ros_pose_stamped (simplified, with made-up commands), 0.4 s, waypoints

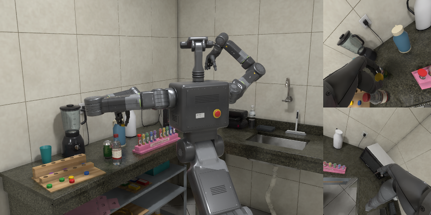R 391 -329 539, 0 0 -100, 100 0 0, 96, tips 15 -12 123, 21 106 124, 4 106 125, -13 107 122, -28 104 102. L 367 315 224, 0 1 -100, -81 -58 -1, 19, tips 15 -29 124, 24 -63 125, 6 -63 125, -10 -43 56, -22 -41 51. Base. Camera -1383 804 681, 90 -39 -19, -40 -92 -1
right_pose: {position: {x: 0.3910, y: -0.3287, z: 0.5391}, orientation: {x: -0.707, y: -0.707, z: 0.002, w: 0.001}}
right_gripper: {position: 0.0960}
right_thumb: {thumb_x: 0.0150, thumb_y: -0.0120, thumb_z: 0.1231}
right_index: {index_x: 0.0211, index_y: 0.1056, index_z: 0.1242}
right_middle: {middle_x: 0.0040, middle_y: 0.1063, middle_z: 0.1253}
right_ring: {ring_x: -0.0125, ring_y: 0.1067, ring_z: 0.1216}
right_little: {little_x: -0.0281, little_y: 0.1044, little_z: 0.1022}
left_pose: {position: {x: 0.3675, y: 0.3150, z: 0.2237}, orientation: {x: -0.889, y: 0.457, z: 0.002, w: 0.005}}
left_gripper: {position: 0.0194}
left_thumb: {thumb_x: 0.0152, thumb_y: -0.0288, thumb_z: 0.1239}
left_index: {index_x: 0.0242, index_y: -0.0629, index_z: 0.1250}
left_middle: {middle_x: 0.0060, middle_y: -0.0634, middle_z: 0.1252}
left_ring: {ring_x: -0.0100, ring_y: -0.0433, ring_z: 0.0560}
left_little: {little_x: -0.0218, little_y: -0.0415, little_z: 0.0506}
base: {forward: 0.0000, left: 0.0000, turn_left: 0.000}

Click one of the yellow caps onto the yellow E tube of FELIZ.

right_pose: {position: {x: 0.3912, y: -0.3288, z: 0.5393}, orientation: {x: -0.707, y: -0.708, z: 0.001, w: 0.000}}
left_pose: {position: {x: 0.4155, y: 0.2101, z: 0.2028}, orientation: {x: -0.794, y: 0.608, z: 0.001, w: 0.001}}
left_gripper: {position: 0.0043}
left_thumb: {thumb_x: 0.0172, thumb_y: -0.0454, thumb_z: 0.1186}
left_index: {index_x: 0.0223, index_y: -0.0544, index_z: 0.1220}
left_middle: {middle_x: 0.0060, middle_y: -0.0564, middle_z: 0.1222}
left_ring: {ring_x: -0.0102, ring_y: -0.0427, ring_z: 0.0557}
left_little: {little_x: -0.0214, little_y: -0.0413, little_z: 0.0509}
base: {forward: -0.0001, left: 0.0001, turn_left: 0.000}
